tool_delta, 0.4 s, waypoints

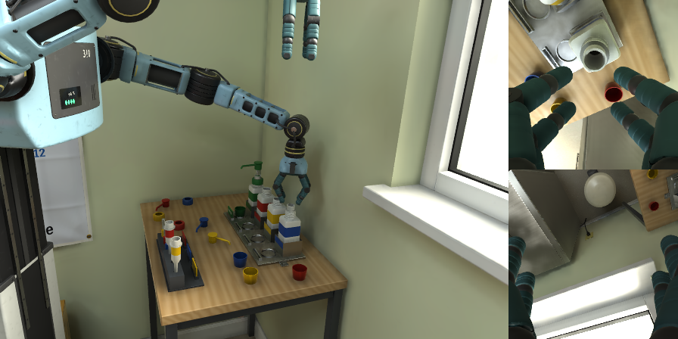R 74 3 669, 0 100 0, 8 0 100, 112, tips 19 -66 131, 19 66 131, -19 66 131, -19 -66 131. L 128 436 1083, -1 100 0, 98 1 -18, 34, tips 19 25 131, 19 -25 131, -19 -24 131, -19 25 131. Base. Camera 642, 1 31 95, 100 -4 0

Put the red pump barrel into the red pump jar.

R500500498500500500500 L500501498500500500501t500500500m500500499r500500500 B500500500
